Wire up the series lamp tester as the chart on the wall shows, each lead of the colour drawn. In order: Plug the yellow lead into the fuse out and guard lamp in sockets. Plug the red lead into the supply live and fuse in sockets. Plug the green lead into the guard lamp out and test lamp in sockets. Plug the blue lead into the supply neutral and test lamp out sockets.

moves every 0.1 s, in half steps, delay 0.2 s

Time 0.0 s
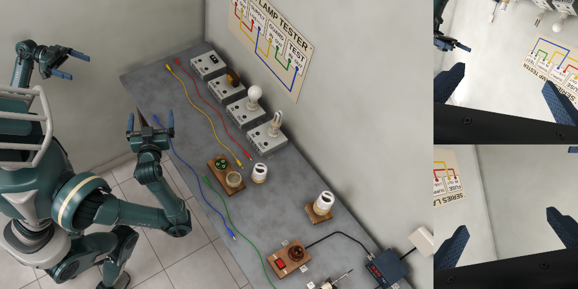C557 R456757444494507600401511493110e478826382 L383782512594506467532518593110e303839497

hold
R500496500 L500496500
R500486500e500486500 L500486500e500486500
R500472500e498474499 L500474500e499472497
R500462500e498462499 L500462500e498460499
R500452500e504452500 L500452500e500454504
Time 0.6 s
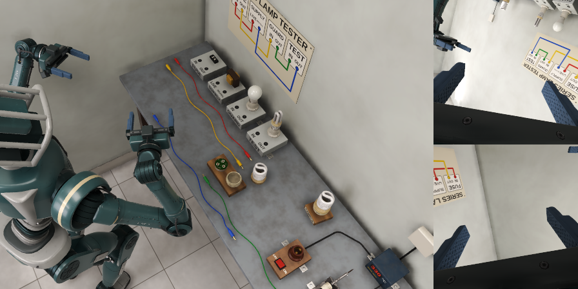C557 R456756445494507600401511493110e478824382 L383781512594506467532518593110e303838497

R500448500e506446501 L500448500e502452505
R500452500e504450500 L500450500e501454503
R500458500e500458500 L500456500e500458500
R500460500e500460500 L500460500e501460498
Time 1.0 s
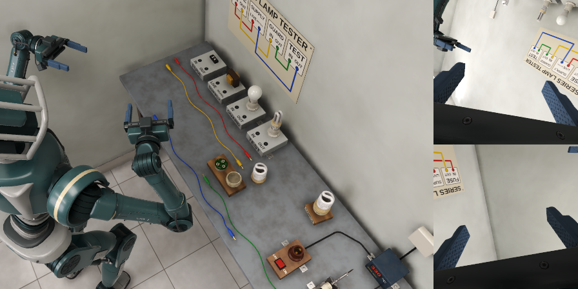C557 R456744445494507600401511493110e479814382 L383769512594506467532518593110e303828498

R500460500e500460500 L500462500e501462498
R500460500e500462500 L500462500e500462500
R500462500e500462500 L500462500e498462499
R500462500e500462500 L500460500e500460500
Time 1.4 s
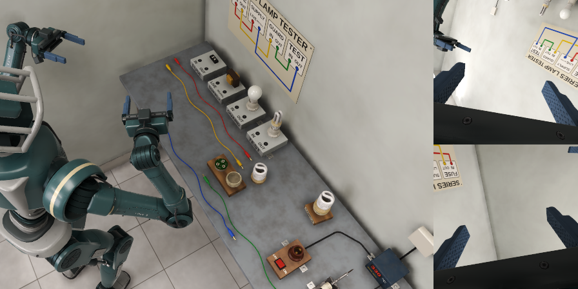C557 R456735445494507600401511493110e479805382 L383760512594506467532518593110e303819498

R500460500e500460500 L500460500e500460500
R500460500e500462500 L500462500e501460498
R500466500e496468500 L500466500e500464496
R500476500e490478502 L500474500e497470492
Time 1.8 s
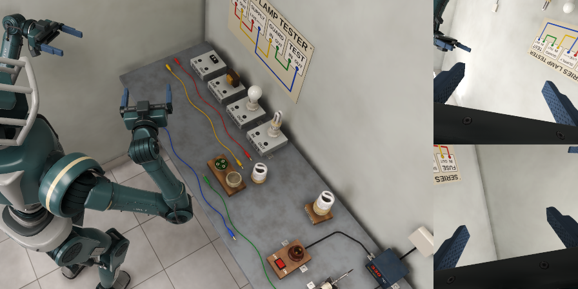C557 R456728445494507600401511493110e479796382 L383753512594506467532518593110e303810498

R500488500e493490501 Le498484495
hold
L500500500
hold
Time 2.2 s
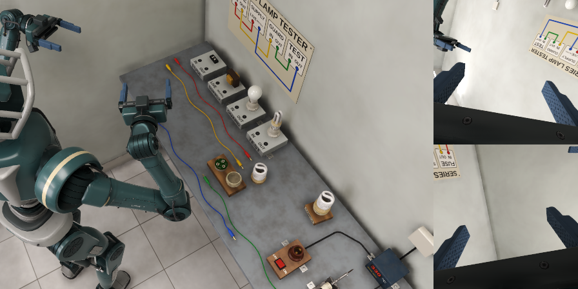C557 R456722444494507600401511493110e478791382 L383747512594506467532518593110e302804497

hold
R502498510503500503460 L503502493495502498460
R506496520508498508460 L506504485490506493460
R511494535512498512460 L509508480483508488460
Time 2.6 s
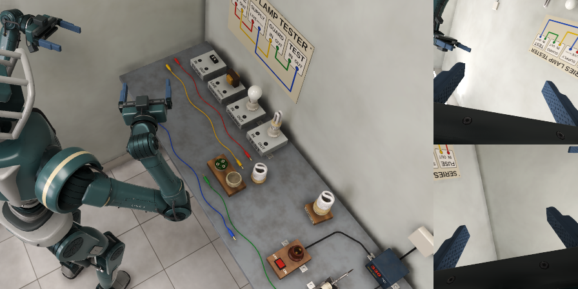C557 R456722445494507600401510493110e478791382 L383747512594506467532518593109e303804497

R514492548517498516460 L512508477478508486460
R513496560520498520460 L511508474472510483460
R514502567521500522460 L511508474471510483460
R514512572523500523464 L508506477469508482467
